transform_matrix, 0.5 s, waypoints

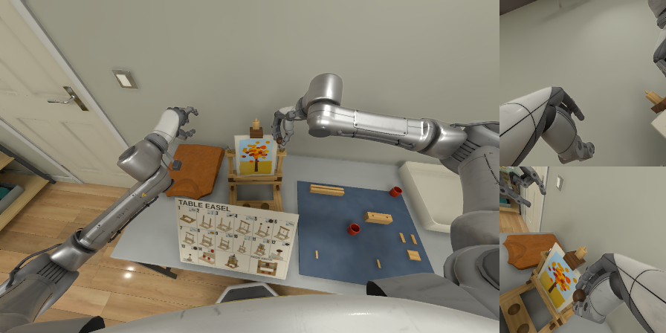R 598 -168 372, -11 7 -99, 94 33 -8, 20, tips 15 31 134, 26 68 135, 6 67 135, -11 47 60. L 664 130 418, 71 -38 -60, -54 26 -80, 28, tips 14 -20 134, 16 -82 135, 7 -47 80, -11 -44 71. Base. Camera 131 -8 824, 62 -7 -79, -11 -99 0
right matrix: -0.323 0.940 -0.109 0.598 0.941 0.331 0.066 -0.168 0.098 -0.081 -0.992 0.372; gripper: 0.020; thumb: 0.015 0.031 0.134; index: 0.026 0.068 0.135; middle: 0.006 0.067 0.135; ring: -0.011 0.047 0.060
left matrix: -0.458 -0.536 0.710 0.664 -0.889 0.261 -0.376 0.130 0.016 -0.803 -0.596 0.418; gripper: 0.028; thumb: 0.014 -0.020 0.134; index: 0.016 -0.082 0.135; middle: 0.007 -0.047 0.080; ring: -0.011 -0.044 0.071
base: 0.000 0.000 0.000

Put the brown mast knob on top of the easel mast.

right matrix: -0.392 0.906 -0.160 0.682 0.917 0.399 0.017 -0.099 0.079 -0.140 -0.987 0.437; gripper: 0.005; thumb: 0.016 0.045 0.130; index: 0.025 0.060 0.134; middle: 0.006 0.060 0.132; ring: -0.011 0.046 0.060
left matrix: -0.459 -0.535 0.709 0.664 -0.888 0.261 -0.378 0.131 0.017 -0.803 -0.595 0.418; thumb: 0.013 -0.019 0.134
